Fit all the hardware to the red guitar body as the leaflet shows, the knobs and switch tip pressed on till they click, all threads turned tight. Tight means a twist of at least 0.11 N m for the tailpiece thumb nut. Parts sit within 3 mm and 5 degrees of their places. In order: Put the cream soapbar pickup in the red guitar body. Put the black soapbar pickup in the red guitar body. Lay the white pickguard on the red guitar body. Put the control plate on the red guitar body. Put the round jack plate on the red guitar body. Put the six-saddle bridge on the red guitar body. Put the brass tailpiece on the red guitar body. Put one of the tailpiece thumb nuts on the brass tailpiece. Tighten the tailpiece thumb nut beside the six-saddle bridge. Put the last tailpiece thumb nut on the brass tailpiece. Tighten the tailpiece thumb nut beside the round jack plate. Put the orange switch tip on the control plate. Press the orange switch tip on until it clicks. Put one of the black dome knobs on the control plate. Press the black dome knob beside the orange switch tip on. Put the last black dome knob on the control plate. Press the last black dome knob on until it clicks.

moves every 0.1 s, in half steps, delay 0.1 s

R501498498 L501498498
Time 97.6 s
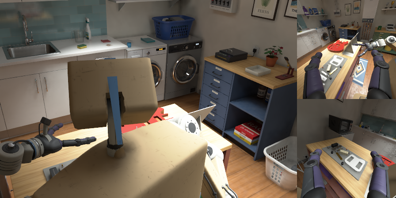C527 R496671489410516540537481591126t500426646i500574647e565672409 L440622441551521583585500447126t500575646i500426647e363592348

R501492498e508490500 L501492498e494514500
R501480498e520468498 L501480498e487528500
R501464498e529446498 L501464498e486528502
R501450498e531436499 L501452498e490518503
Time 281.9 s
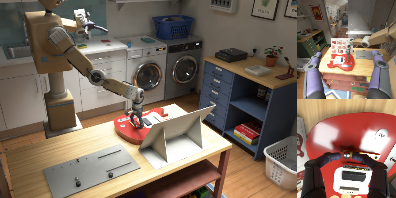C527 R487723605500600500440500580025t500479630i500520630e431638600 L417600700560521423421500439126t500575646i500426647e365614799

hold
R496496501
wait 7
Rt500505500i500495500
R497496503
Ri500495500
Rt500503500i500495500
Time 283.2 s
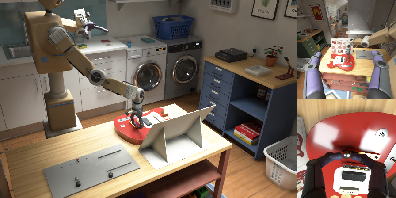C527 R487723606500600500440500580017t500483630i500517630e431638600 L417600700560521423421500439126t500575646i500426647e365614799

Rt500498500i500495500
R494496502500508500500t500499499i500498499
R494496502500544500500t500503498i500493496
R496496499500586500500t500507496i500489493e489516512
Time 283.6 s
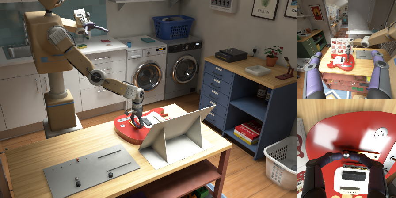C527 R487723606500600500445500584015t500482629i500514631e431638600 L417600701560521423421500439126t500575646i500426647e365614799

R498494499500604500500t500508496i500488493
R496496501500608500500t500508496i500487493
R496496501500610500500t500508497
R496496499500608500500
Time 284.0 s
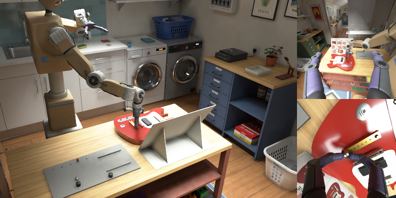C527 R487723606500600500518500598011t500485629i500512629e428642603 L417600701560521423421500439126t500575646i500426647e365614799

R496496501500608500500e479526527
R494496502500610500500i500487493
R494496502500608500500
R496498501498606501500
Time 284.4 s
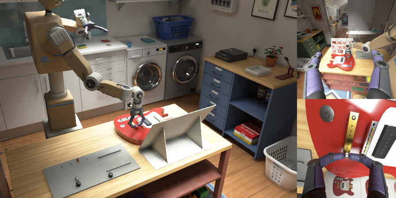C527 R487723606500600501584500554011t500486629i500513630e424648608 L417600700560521423421500439126t500575646i500426647e365614799

R494498502498606499500
R494496502498608499500
R496498501498606501500
R497498503498606501500
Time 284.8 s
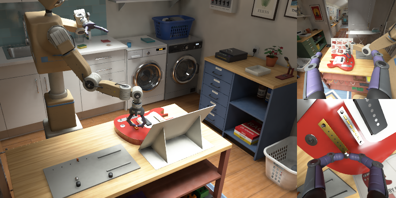C527 R487723605500600501597501476011t500486629i500513630e421651612 L417600701560521423421500439126t500575646i500426647e365614799

R497498503498606499500
R497498503498606499500
R497498503498606501500
R497498503498606501500
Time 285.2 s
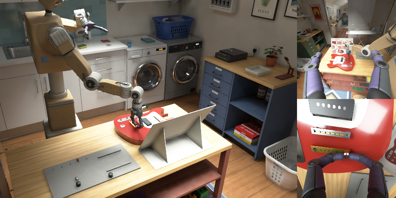C527 R487723605500600501549501413011t500486629i500513630e421651616 L417600700560521423421500439126t500575646i500426647e366614799

R497498503498606499500
R497498503498606499500
R497496503498608501500
R497496503498606501500e526480517
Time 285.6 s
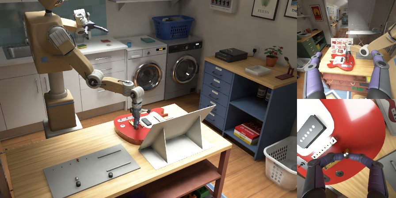C527 R487723606500600501471501404011t500486629i500513630e424649620 L417600700560521423421500439126t500575646i500426647e365614799

R497498503498604501500
R496498501498608501500
R496496501499608502500
R496496501499608502500
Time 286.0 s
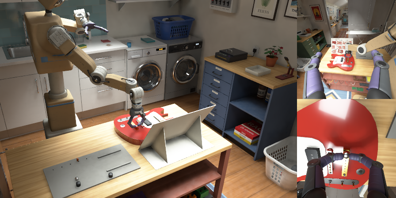C527 R487723606501600501411501455011t500486629i500513630e429645624 L417600701560521423421500438126t500575646i500426647e365614799

R498496501498606501500e528470508
R498498501498604501500
R496496501498608501500
R496496501499608502500
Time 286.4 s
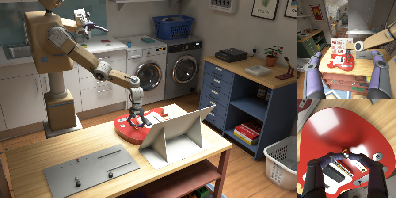C527 R487723606501600501406500533010t500486629i500513630e434639626 L417600701560521423421500439126t500575646i500426647e366614799

R498498501499606502500
R498498499498602501500
R496496499498564501500
hold
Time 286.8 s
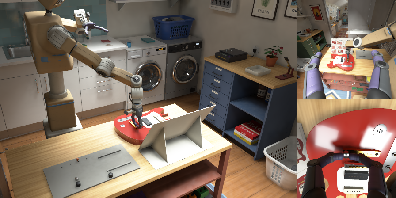C527 R487723606500600501454499589010t500485629i500512630e439634626 L417600701560521423421500439126t500575646i500426647e366614799

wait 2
Rt500506497i500490495
Rt500502499i500496499
Rt500499500i500501500
Rt500497500i500503500
Rt500495500i500505500
Rt500494501i500508500
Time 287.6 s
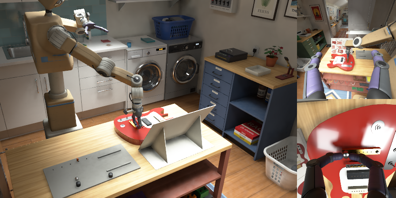C527 R487723606500600501457499590015t500483629i500514630e439633626 L417600701560521423421500439126t500575646i500426647e366614799

hold
Rt500499501i500504501
R498494501499492498500t500501500
R496496501499456498500
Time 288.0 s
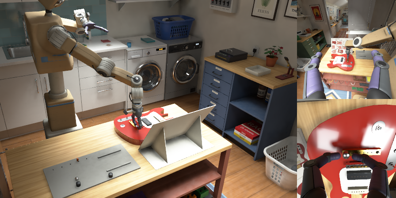C527 R487723606500600500457499590026t500478630i500521630e439633626 L417600700560521423421500439126t500575646i500426647e366614799

R496496501500414500500
R496496501500394500500
R496496499500392500500e484522501
R496496501499390498500
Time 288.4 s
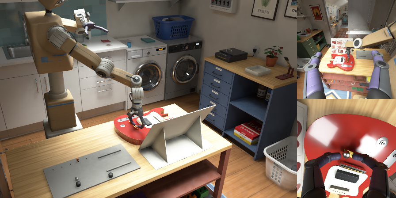C527 R487723606500600500417500556025t500479630i500521631e438635626 L417600701560521423421500439126t500575646i500426647e366614799

R496496501499390498500
R496496501500392500500
R496496499500390500500
R496496499502392499500e473528485
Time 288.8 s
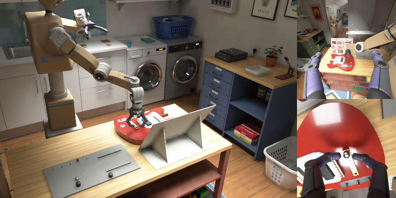C527 R487723606499600500403499477025t500479630i500521631e433641626 L417600701560521423421500439126t500575646i500426647e366614799

R496496501502392499500
R496496499501394498500
R498496499501394498500
R498496501502392499500
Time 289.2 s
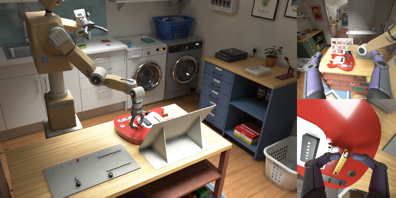C527 R487723606499600500449500414025t500479630i500521631e427647622 L417600700560521423421500439126t500575646i500426647e366614799

R496496501502392499500
R496496499501392498500
R496496499501390498500
R498496501502392499500
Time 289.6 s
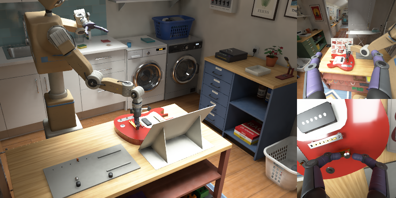C527 R487723606499600500528500404025t500479630i500521631e422650619 L417600701560521423421500439126t500575646i500426647e366614799

R498496501502392499500
R498496501502392499500
R496496501502390499500
R496496501502390499500
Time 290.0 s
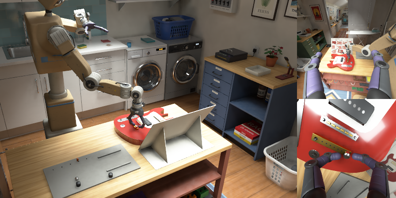C527 R487723606500600500589500454025t500479630i500521631e421651615 L417600701560521423421500439126t500575646i500426647e366614799

R498496501502392499500
R498496499500392500500
R496496501502390499500
R496496501502392499500
